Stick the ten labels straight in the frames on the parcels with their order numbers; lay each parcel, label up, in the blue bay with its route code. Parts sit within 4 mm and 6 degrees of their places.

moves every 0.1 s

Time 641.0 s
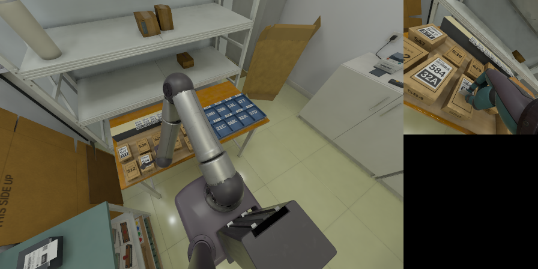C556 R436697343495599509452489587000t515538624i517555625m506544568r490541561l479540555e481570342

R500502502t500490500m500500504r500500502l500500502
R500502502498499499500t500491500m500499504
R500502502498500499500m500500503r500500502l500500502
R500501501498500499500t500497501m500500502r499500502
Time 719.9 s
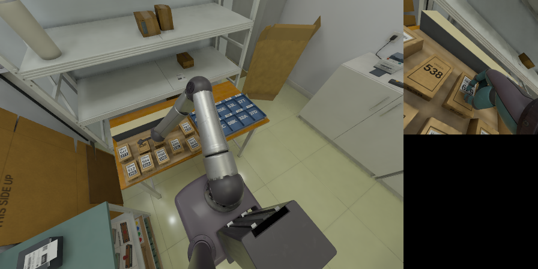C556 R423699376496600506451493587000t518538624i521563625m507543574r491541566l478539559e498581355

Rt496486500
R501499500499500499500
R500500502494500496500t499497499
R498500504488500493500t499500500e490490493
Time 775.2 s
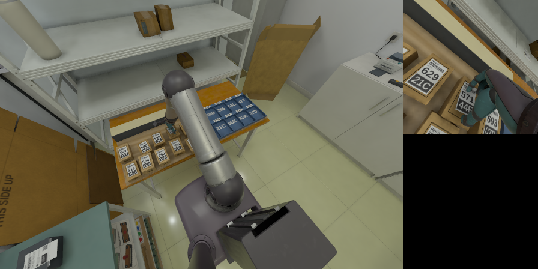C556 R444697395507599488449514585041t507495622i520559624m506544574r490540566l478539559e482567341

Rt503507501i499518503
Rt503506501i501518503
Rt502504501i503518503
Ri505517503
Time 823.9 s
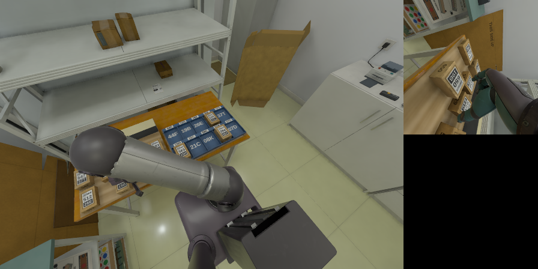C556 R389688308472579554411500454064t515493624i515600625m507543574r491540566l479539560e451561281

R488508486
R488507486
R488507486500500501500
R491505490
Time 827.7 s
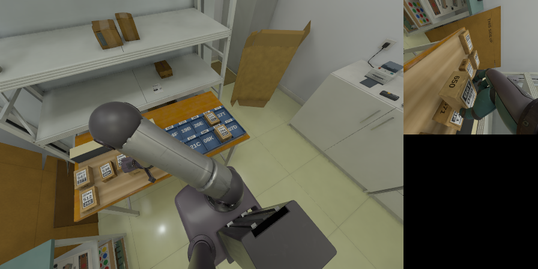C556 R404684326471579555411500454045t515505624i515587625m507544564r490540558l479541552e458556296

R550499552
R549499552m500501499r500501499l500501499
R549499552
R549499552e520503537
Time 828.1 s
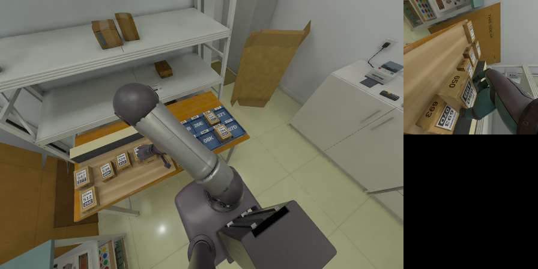C556 R420683343471579555411500454046t515505624i515588625m507545563r490541557l478542551e464555311

R550499552500499500500r500502499e520505535
R550499552
R550499552
R550499552
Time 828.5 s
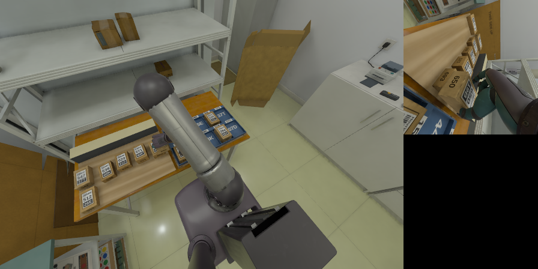C556 R436683361470579554412499453046t515505624i515588625m507545562r490543556l478542551e471557322

R550499552
R550500552
R549499552
R549499552
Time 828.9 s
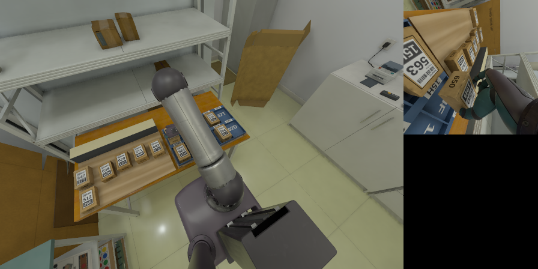C556 R452683379470579554412500453046t515505624i515587625m507545562r490543556l478542551e479561333

R549499552
R548503550
R541518542
R530532530
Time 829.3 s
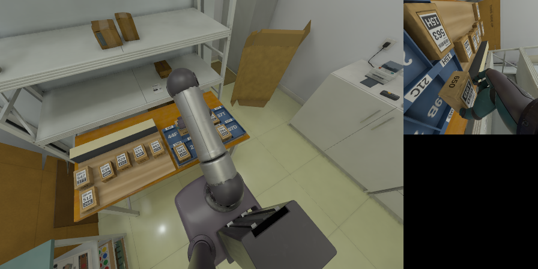C556 R466684394471579554412499453046t515505624i515587625m507545562r490543556l478542551e486567343

R517530517
R508517507
hold
R501500499
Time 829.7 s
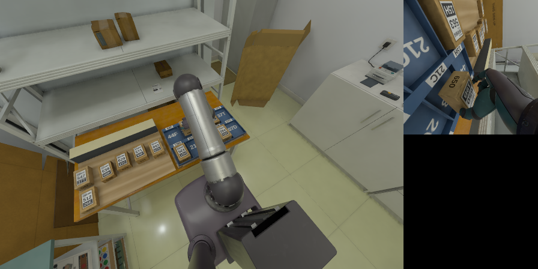C556 R472693400470579554412499453046t515505624i515587625m507545562r490543556l478542551e488575349

hold
hold
hold
R500510499501499500500
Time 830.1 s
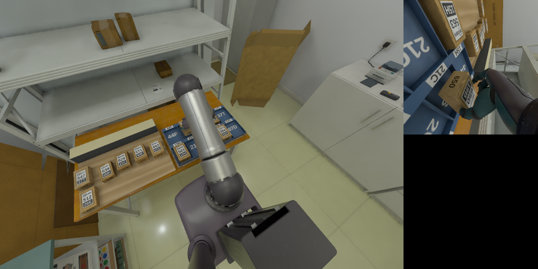C556 R472693400471579554412500453046t515505624i515587625m507545562r490543556l478542551e488575349

R501521499501498500500e497520509
R501525499
R501519499
R501510499
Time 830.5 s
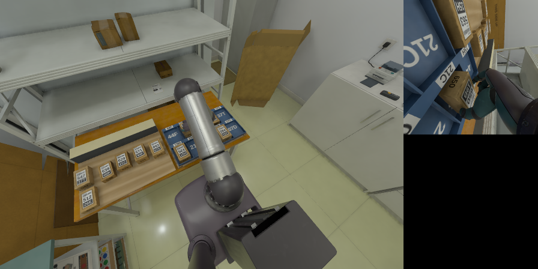C556 R472700400470578554413500451046t515505624i515587625m507545562r490543556l478542551e487581351

hold
hold
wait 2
R500500499499500500500t500514500i501487500
R500499500498500499500t500505500i500495500
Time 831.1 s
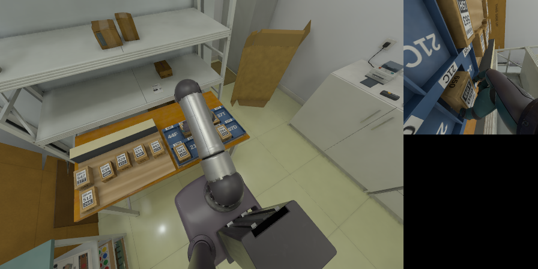C556 R472701400470578554413500451046t515505624i515588625m507545562r490543556l478542551e487582352

R500498500499500500500t500499500i500501500
R500493499501500500500t500497500i500503500
R499477498t500495500i500505500
R496461494t500488500i500513500m500499505r500498504l501498502
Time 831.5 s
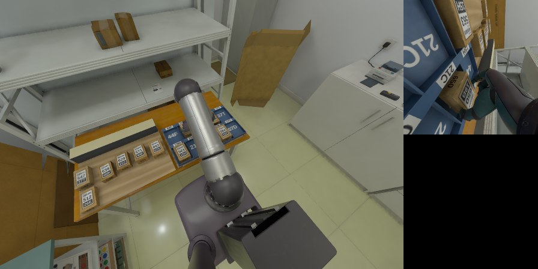C556 R472699400470579554413500451051t515502624i515591625m507545562r490543556l478542551e487580351

R482461482t500491500i500510500m500498507r500499503l500499503
R467472468t500495500m500498508r500498507l501498506
R455486458i500499500m500500506r500500504l500499504
R450494453m500500505r500500504
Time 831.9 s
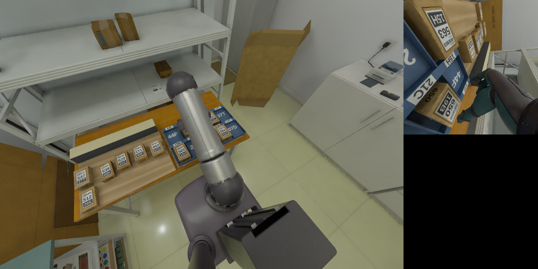C556 R463689392470578554413500451064t515492624i515601625m507543571r490541562l479540556e483569342

R448498451t500501500r500500502l500500502
R448499451500499500500r500500502
R449499451r500500502l500500502
R449499451r500499502e474492471
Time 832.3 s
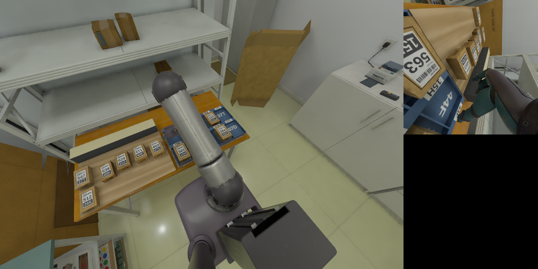C556 R445688376470578554413500451063t515494624i515600625m507543574r490541565l478540558e475564333

R449499451e474493470
R448499451e475495469
R449499451e477496468
R449499451500499501500e477497467
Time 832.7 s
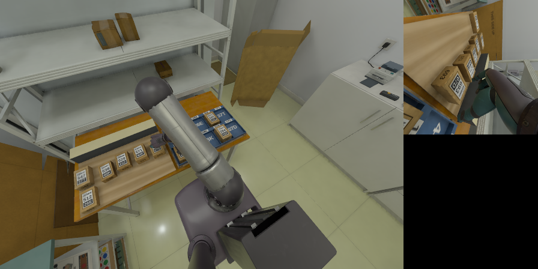C556 R428688360470578554413500451063t515494624i515600625m507543574r490540566l478540559e467561323

R449499451
R449499451
R449499451
R449499451
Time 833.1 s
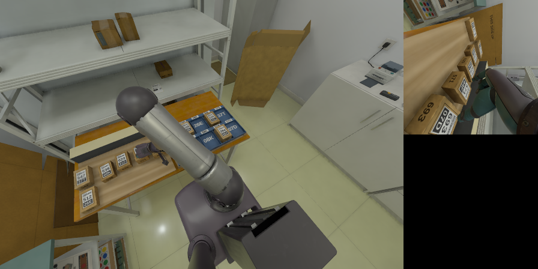C556 R410688344469578554413500450063t515494624i515600625m507543574r490540566l478540559e460561311

R449499451
R449499451500499500500
R449499451
R449499451
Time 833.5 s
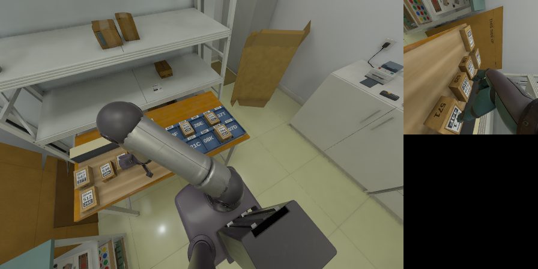C556 R395688329469578554414500450063t515494624i515600625m507543574r490540566l478540559e454562299

R449499451
R449498451
R449498451
R449499451
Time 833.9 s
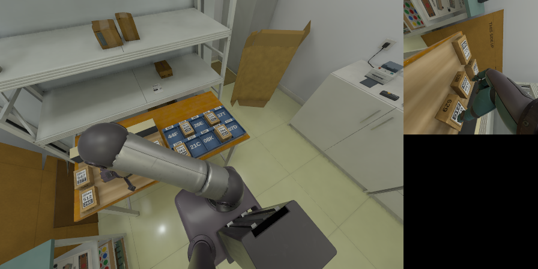C556 R375688311469579554414500449063t515494624i515600625m507543574r490540566l478540559e448565286

R449499451
R449499451499499500500
R449498451
R450499452
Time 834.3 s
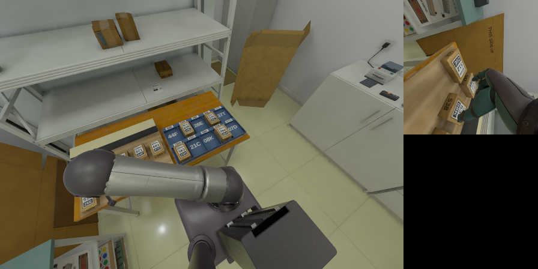C556 R357688295469579553414500449063t515494624i515600625m507543574r490540566l478540559e444572273

R453506454
R458512459
R473512472
R487507485
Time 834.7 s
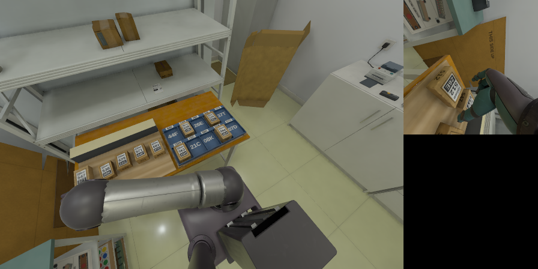C556 R343692282469579553414500449063t515494624i515600625m507543574r490540566l478540559e441583261

R497501495
hold
hold
hold
